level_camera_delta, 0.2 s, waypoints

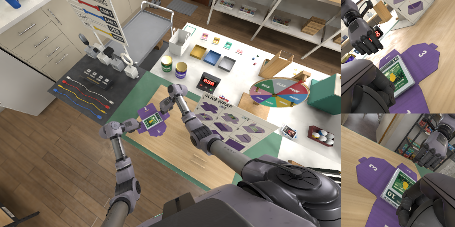R -36 809 294, -9 99 -6, -85 -10 -52, 9, tips 15 18 108, 21 41 89, 5 43 74, -11 40 66, -27 37 60. L -234 809 170, 9 99 6, -84 11 -53, 11, tips 16 -17 109, 22 -42 64, 5 -44 74, -11 -40 66, -27 -38 60. Base. Camera 847, 0 94 33, 100 0 0

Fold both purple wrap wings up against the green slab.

R500500500500500500498t500500500i500495489m500500499r500500500l500500500 L500500500500500500499t500500500i500500500m500500501r500500501l500500500 B500500500
